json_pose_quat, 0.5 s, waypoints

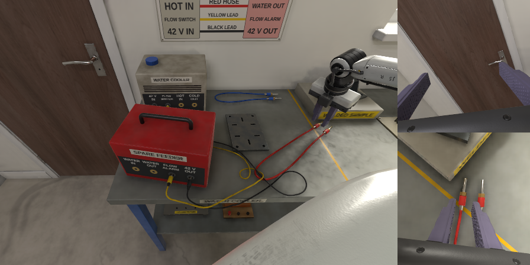R 364 -701 899, 2 -31 -95, -100 -7 0, 30. L 423 291 1395, 98 -13 -15, -17 -93 -31, 128. Base. Head -29 46. Camera 140 -39 1364, 61 -34 -72, -48 -87 0
{"right": {"position": [0.364, -0.701, 0.899], "rotation": [0.106, 0.723, -0.673, 0.115], "gripper": 0.030}, "left": {"position": [0.423, 0.291, 1.395], "rotation": [0.062, -0.739, 0.171, -0.649], "gripper": 0.128}, "base": [0.000, 0.000, 0.000], "head": [-0.506, 0.803]}

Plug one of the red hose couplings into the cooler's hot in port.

{"right": {"position": [0.368, -0.712, 0.867], "rotation": [0.104, 0.731, -0.664, 0.116]}, "left": {"position": [0.424, 0.291, 1.395]}}
